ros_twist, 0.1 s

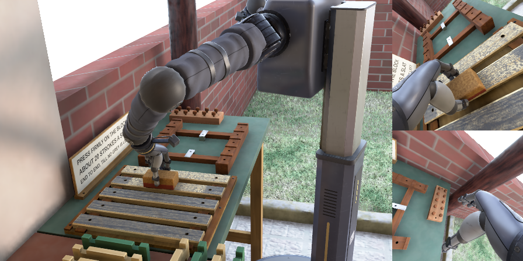R 405 -252 286, 0 0 -100, 100 0 0, 96, tips 15 -12 123, 21 106 124, 4 106 125, -13 107 122, -28 104 102. L 342 314 42, 1 0 -100, -28 96 0, 48, tips 16 -14 124, 23 -77 125, 5 -77 125, -10 -43 56, -22 -42 51. Base. Camera -423 1211 691, 52 -76 -39, -83 -55 -5

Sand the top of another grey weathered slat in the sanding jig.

right_twist: {linear: {x: 0.000, y: 0.000, z: 0.000}, angular: {x: 0.00, y: 0.00, z: 0.00}}
right_gripper: {position: 0.096}
right_thumb: {thumb_x: 0.000, thumb_y: 0.000, thumb_z: 0.000}
right_index: {index_x: 0.000, index_y: 0.000, index_z: 0.000}
right_middle: {middle_x: 0.000, middle_y: 0.000, middle_z: 0.000}
right_ring: {ring_x: 0.000, ring_y: 0.000, ring_z: 0.000}
right_little: {little_x: 0.000, little_y: 0.000, little_z: 0.000}
left_twist: {linear: {x: 0.000, y: 0.000, z: 0.000}, angular: {x: 0.00, y: 0.00, z: 0.00}}
left_gripper: {position: 0.032}
left_thumb: {thumb_x: 0.000, thumb_y: 0.000, thumb_z: 0.000}
left_index: {index_x: 0.000, index_y: 0.000, index_z: 0.000}
left_middle: {middle_x: 0.000, middle_y: 0.000, middle_z: 0.000}
left_ring: {ring_x: 0.000, ring_y: 0.000, ring_z: 0.000}
left_little: {little_x: 0.000, little_y: 0.000, little_z: 0.000}
cmd_vel: {linear: {x: 0.000, y: 0.000}, angular: {z: 0.00}}
